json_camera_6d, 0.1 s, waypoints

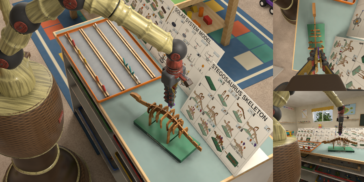R 144 36 1632, 0 67 74, 73 -50 46, 4. Camera 1466, -1 -67 -74
{"arm": {"position": [0.144, 0.036, 1.632], "rotation": [-0.686, -0.540, 0.489, 0.728, -0.504, 0.465], "gripper": 0.004}}

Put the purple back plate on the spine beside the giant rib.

{"arm": {"position": [0.146, 0.047, 1.641], "rotation": [-0.683, -0.538, 0.494, 0.731, -0.504, 0.461], "gripper": 0.000}}
